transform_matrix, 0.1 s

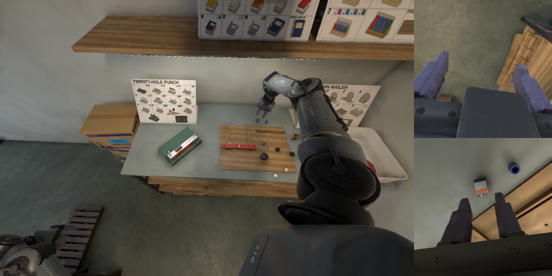R 265 -810 82, 0 0 -100, -100 -1 0, 34. L 604 303 151, 0 0 -100, 58 -82 0, 94. Base. Camera 200 -57 814, 31 -44 -85, -82 -57 0
right matrix: 0.010 -1.000 0.003 0.265 -1.000 -0.010 0.005 -0.810 -0.005 -0.003 -1.000 0.082; gripper: 0.034
left matrix: 0.818 0.576 0.001 0.604 0.576 -0.818 0.003 0.303 0.003 -0.002 -1.000 0.151; gripper: 0.094
base: 0.000 0.000 0.000

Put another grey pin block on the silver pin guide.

right matrix: 0.028 -1.000 -0.002 0.268 -1.000 -0.028 -0.003 -0.813 0.003 0.002 -1.000 0.081
left matrix: 0.818 0.576 0.000 0.603 0.576 -0.818 0.002 0.303 0.002 -0.002 -1.000 0.151
